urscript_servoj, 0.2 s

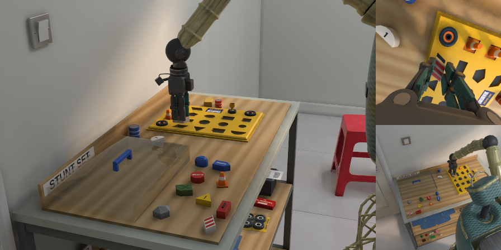R joints 126 12 18 93 -35 -40 32, 809 -180 873, 0 0 -100, -5 -100 0, 25. Torso joints 630. Camera 295 1398 1512, 27 -88 -38, -96 -28 -3
servoj([2.1998, 0.2162, 0.3122, 1.6227, -0.6044, -0.7051, 0.5534])
rq_move(198)
set_torso([0.630])

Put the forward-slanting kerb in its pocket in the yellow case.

servoj([2.1921, 0.2155, 0.3106, 1.6212, -0.6050, -0.6955, 0.5530])
rq_move(220)
